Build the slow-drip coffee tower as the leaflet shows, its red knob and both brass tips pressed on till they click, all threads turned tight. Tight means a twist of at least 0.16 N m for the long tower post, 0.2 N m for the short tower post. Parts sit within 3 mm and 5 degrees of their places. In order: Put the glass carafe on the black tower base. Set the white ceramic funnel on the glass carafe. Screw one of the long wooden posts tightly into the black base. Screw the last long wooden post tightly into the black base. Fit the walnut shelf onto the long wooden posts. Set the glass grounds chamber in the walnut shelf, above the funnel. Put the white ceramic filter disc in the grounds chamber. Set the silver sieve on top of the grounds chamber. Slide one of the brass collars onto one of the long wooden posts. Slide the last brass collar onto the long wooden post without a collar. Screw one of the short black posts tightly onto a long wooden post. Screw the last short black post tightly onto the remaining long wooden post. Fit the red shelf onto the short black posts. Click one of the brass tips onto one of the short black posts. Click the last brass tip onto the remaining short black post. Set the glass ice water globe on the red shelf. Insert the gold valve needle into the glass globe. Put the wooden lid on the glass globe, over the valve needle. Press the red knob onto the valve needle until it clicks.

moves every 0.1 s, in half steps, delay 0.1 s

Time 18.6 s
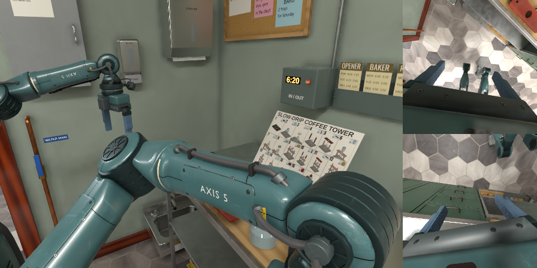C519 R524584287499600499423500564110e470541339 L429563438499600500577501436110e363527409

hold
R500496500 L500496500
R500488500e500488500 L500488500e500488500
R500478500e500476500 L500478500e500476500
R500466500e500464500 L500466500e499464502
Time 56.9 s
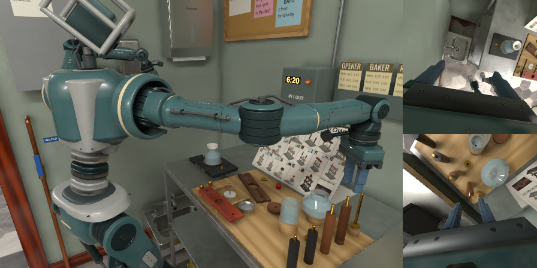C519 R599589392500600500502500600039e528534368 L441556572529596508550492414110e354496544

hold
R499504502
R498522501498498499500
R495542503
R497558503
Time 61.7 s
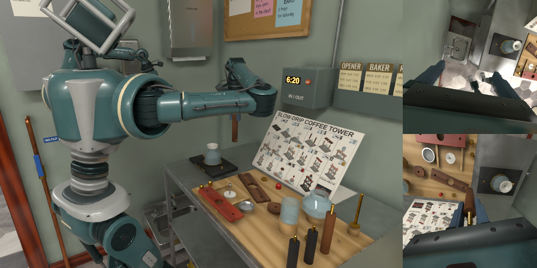C519 R531570496500600499423500564024e540533425 L440556572529596508550492414110e354495544

R431522606500474500500
R433526606500474500500
R433534604502474501500
R434542602502474501500
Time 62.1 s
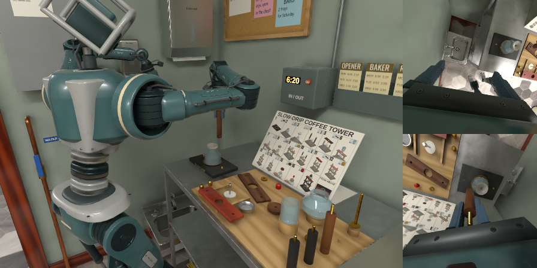C519 R517574519500600499412500548024e532534448 L441556572529596508550492414110e354496544

R437554597502476499500
R443568588502478499500
R459586568502484501500
R474596545500490500500
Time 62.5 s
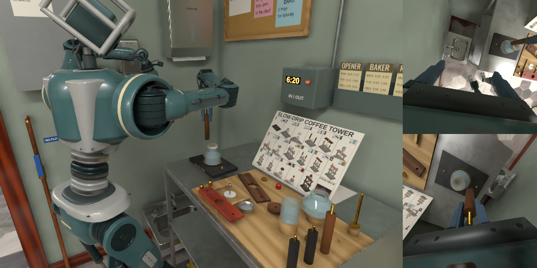C519 R503585540500600500405500532024e518537467 L440556572529596508550492414110e354496544

R488584522
R498562506502498501500
R502538501
R502522499
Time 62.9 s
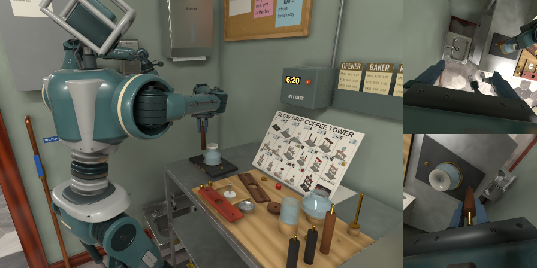C519 R499601546500600500404500528024e511545472 L441556572529596508550492414110e354496544

hold
R501504498
hold
hold
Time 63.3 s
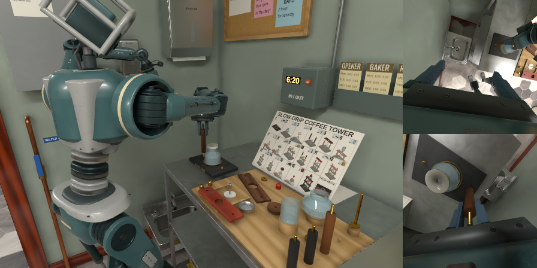C519 R499605546500600500404499527024e511546472 L441556572529596508550492414110e354496544

hold
R500502500
R501506498
R501510496
R501510498
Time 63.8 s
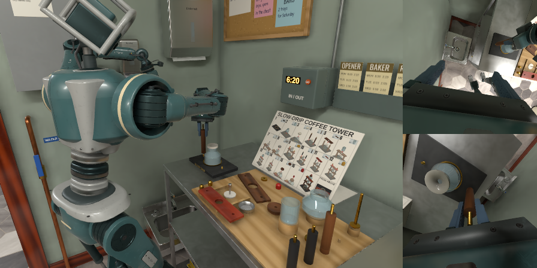C519 R499606546499600500404499527024e511547472 L441556572529596508550492414110e354496544

R500510500
R500510500
R500512500
R500512500
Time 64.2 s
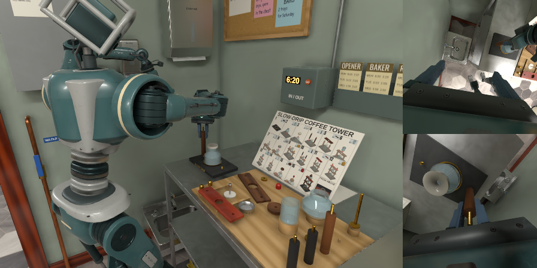C519 R499608545499600500404499527024e511548471 L441556572529596508550492414110e354496544

R500512500
R500510500
R500500500
R501500498
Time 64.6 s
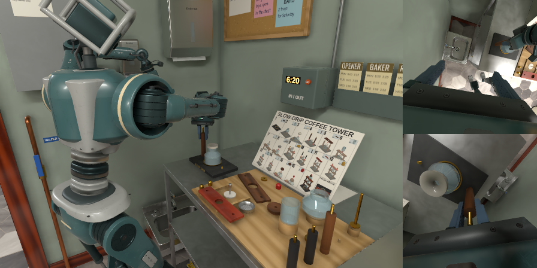C519 R499610546500600501404499527024e511549472 L440556572529596508550492414110e354496544

hold
hold
hold
hold
R501500498498550499500
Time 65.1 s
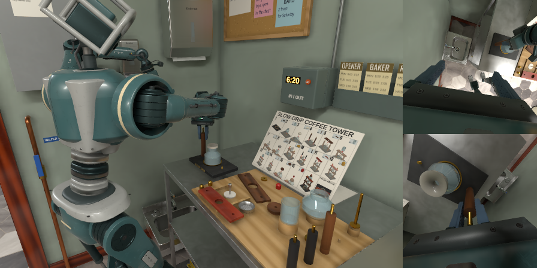C519 R499610546500600501404499527024e511549472 L440556572529596508550492414110e354496544

R501500498498600499500
R501502498499622502500
R501502498499622502500
R501502498499624502500
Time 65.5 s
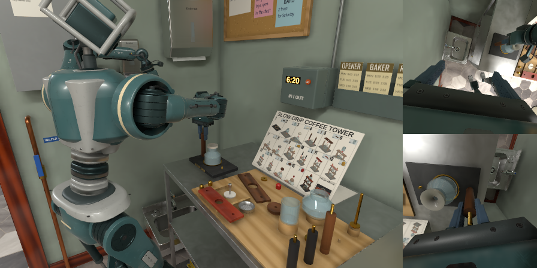C519 R499610546500600500434500575024e510549472 L440556572529596508550492414110e354496544

R501502498499624502500
R501502498499624502500
R501502496499624502500
R501502496501624502500
